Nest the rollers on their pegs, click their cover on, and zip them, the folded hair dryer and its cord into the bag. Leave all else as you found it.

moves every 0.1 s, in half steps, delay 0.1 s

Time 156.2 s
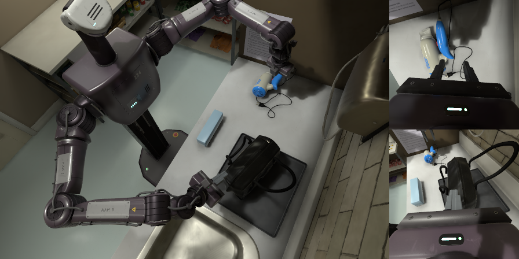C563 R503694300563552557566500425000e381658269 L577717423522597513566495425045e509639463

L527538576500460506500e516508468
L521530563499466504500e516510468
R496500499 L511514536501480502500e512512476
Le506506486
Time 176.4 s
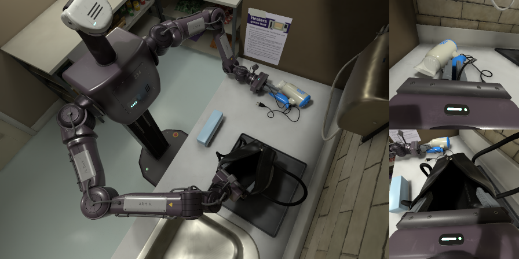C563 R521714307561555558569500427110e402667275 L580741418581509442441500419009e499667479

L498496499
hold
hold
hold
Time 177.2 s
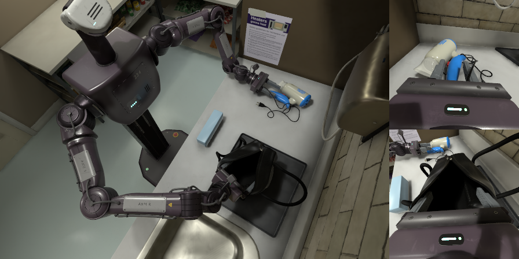C563 R521714307561554558569500427110e401667275 L580741418581511442442500419045e499666480

L468490524514500519500
L460484527518500524500
L463480522521502527500
L476482511524502532500
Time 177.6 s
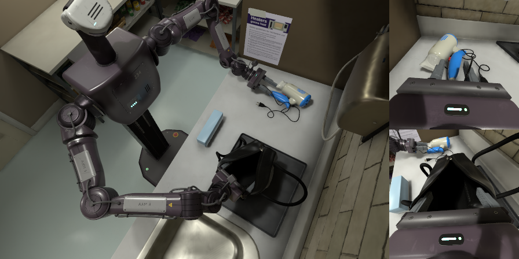C563 R521714307561554558569500427110e401667275 L574739423579526444442500418045e491658489

L490486501528504538500
L501486496532504543500
L505484494532504545500
L505486494534504544500
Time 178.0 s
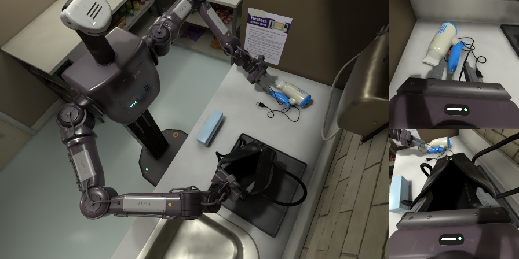C563 R521714307561554558569500427110e402667275 L572735423564560452440500420045e480650497

L505490494534502544500
L507492494534502544500
L510496491537504545500
L513500488537504545500
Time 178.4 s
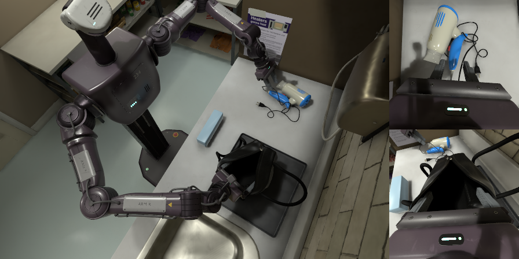C563 R521714307561554558569500427110e402667275 L574733423539587469438500421045e494654487

L514504485536504544500
L511508486532504536500
L505506488526502530500
L498502494515500516500
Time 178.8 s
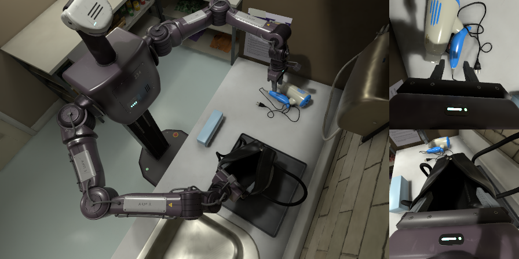C563 R521714306561554558569500427110e401667275 L578734420513599489436499423045e508656469

hold
hold
hold
hold
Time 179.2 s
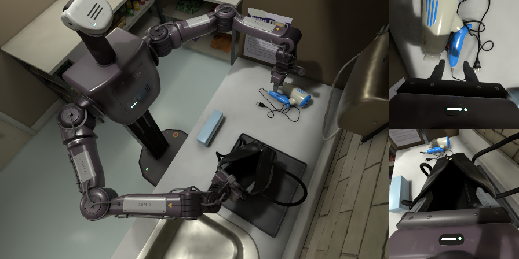C563 R520714307561554558569500427110e401667275 L578734419505600495436500423045e512656461

L499502496500502500500
L498518501500508500500e505496488
L495534506499512498500e503496495
L497536505499512496500
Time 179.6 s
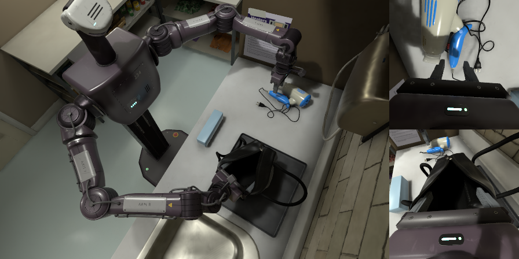C563 R521714306561554558569500427110e401667275 L578736419505600495434500425045e512655460

L497534503498508499500
L496532501
L497530497500502500500
L499528496
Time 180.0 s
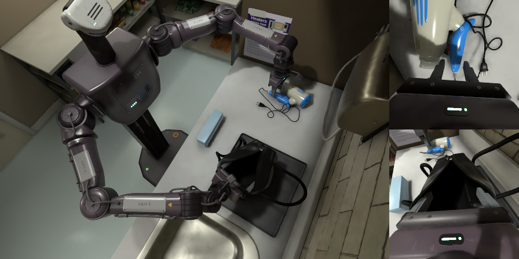C563 R521714307561554558569500427110e401667275 L578745420506600494430499429045e512657461

L499526496499500498465
L498514499
hold
hold
